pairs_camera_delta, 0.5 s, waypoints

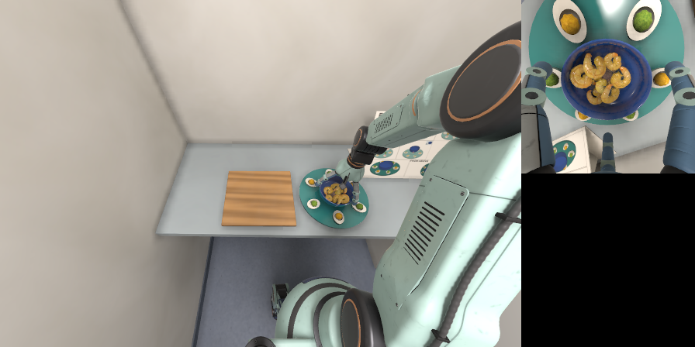R 319 48 706, 1 57 82, -44 -74 52, 142, tips 0 -86 145, 75 43 144, -74 42 145. Base. Head 0 54. Camera 642, 0 -58 -81

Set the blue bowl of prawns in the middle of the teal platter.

position x=+6 y=-31 z=-92 rotation rx=-0.1 ry=-4.3 rz=-5.8 grip=-1 thumb thumb_x=+0 thumb_y=+0 thumb_z=+0 index index_x=+1 index_y=+0 index_z=+0 middle middle_x=-1 middle_y=+1 middle_z=-1 | base forward=+0 left=+0 turn_left=+0.0 | head pan=-0.1 tilt=+0.0
